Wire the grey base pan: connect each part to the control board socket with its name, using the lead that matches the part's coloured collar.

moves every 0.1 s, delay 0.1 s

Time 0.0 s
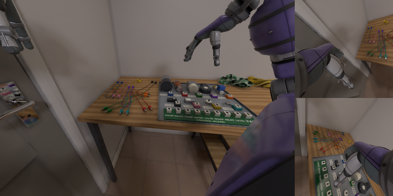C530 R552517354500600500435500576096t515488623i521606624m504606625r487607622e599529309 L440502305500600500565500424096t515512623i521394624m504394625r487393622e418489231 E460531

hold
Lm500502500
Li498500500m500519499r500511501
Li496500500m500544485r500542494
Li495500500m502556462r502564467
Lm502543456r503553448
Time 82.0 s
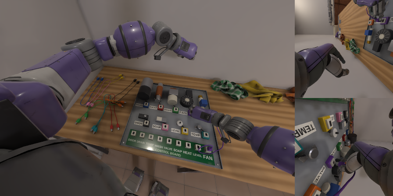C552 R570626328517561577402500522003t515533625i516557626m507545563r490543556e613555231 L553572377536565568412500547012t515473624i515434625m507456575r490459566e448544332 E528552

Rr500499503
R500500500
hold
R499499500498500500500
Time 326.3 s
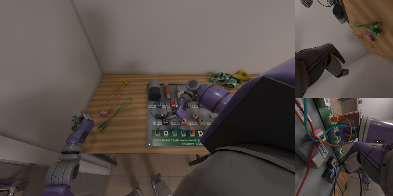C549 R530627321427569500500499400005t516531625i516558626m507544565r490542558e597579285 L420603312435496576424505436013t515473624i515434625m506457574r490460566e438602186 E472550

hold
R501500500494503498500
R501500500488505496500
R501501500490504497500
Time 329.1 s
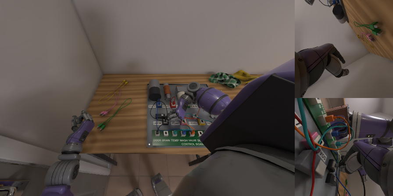C549 R530628321426567494489480403005t515531625i516558626m506545566r490541559e594581286 L420603312435496576424505436013t515473624i515434625m506457574r490460566e438602186 E472550

R500504500
R500502500500501500500
Rt502509498i502491497
Rt502510498i502490497
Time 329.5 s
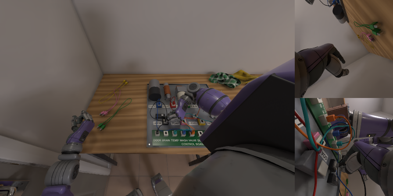C549 R530629321427568495488480403005t514531625i516558626m506545566r490541559e594582285 L420603312435496576424505436013t515473624i515434625m506457574r490460566e438602186 E472550

Rt502511497i502489496m500500499r500501499
Rt502514496i502486495m500500498r500501498
R500503500500502500500t502518495i502483494
R500504500500504500500t503519494i503482493m500500498r500501498
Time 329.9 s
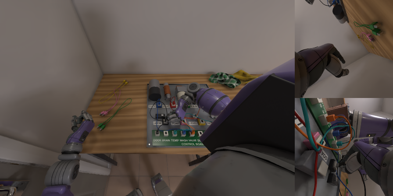C549 R530629321426568495488480403004t514532625i516558626m506545565r490542558e594582285 L420603312435496576424505436013t515473624i515434625m506457574r490460566e438602186 E472550

R500505500500505500500
R499507500500505500500m500500498
R499508501i503481493
R499507502
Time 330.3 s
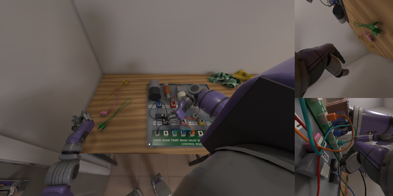C549 R530631321426567500482480404003t512533624i517558626m506545563r490543556e595582283 L420603312435496576424505436013t515473624i515434625m506457574r490460566e438602186 E472550

R499505502
hold
hold
R499501499t505519494i502477491
R499499497t506523492i503474489
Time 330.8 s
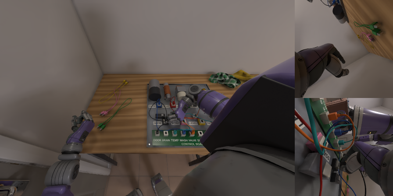C549 R530631322426567500482479404002t511534624i517559627m506545563r490543556e595583283 L420603312435496576424505436013t515473624i515434625m506457574r490460566e438602186 E472550

R499499498t505516494i499480491m500500503r500499502
Rt503504498i492494496m500499506r500499505
Rt505496500i497505498m500499510r500496508
Rt505498500i498509500m500499508r500498507
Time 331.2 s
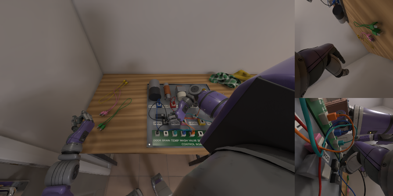C549 R530631321426568500481480404004t510531624i516556625m506544565r490542558e595582282 L420603312435496576424505436013t515473624i515434625m506457574r490460566e438602186 E472550

Rt505498500i498509500m500500505r500499505
R500499500499499500500m500500502
R500493502499495499500i500502500m500500501
R499487503500492499500i500500501
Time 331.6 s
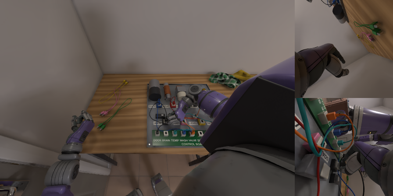C549 R530631321426567500482479404011t516528624i515565625m506544574r490540565e595582283 L420603312435496576424505436013t515473624i515434625m506457574r490460566e438602186 E472550

R498486503501494500500t499501500
R499491501500497500500i500499500
R500495500
hold
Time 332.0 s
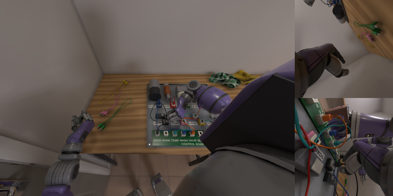C549 R529626322427568494490480403010t515529624i515565626m506544574r490540566e594581286 L420603312435496576424505436013t515473624i515434625m506457574r490460566e438602186 E472550

hold
Rt500502500i500498500
Rt500504500i500496500
hold
Rt500504500i501496500
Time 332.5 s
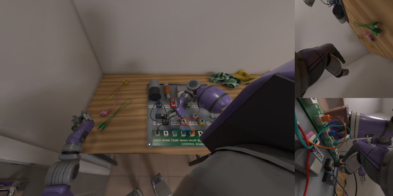C549 R529626321427568493490479403006t515532624i515562625m506544574r490540566e594581286 L420603312435496576424505436013t515473624i515434625m506457574r490460566e438602186 E472550

Rt500504500i501496500
Ri500496500
Ri500498500
Rt500506498i500494498m500500499
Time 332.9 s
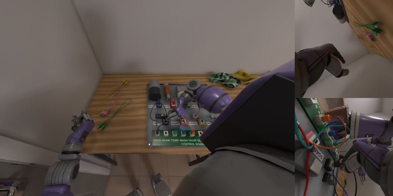C549 R529626321427568493490479403000t515536624i516557625m506544574r490540566e594581286 L420603312435496576424505436013t515473624i515434625m506457574r490460566e438602186 E472550

Rt500501500i500499500m500500501
Rt500505499i501495499m500500499
R500501500i501495499m500500498r500500498
R501504501t500506498i501494498m500500497
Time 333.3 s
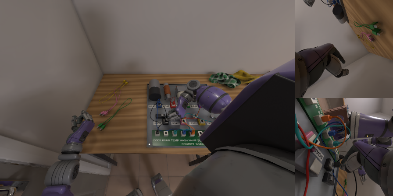C549 R529626321427568493490479403000t515538624i516555625m506544574r490540566e594581286 L420603312435496576424505436013t515473624i515434625m506457574r490460566e438602186 E472550

R501507502i501494498r500500497
R501509502t501506498i501493497m500500498
R500510502t503505499i501494498m500500497r500501498
R500511502r500501498
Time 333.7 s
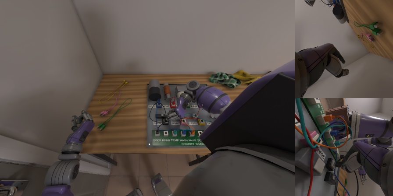C549 R530627322426567493490479403000t512540623i516555625m506544571r490540563e594581287 L420603312435496576424505436013t515473624i515434625m506457574r490460566e438602186 E472550

R501512502
R500512502
hold
hold
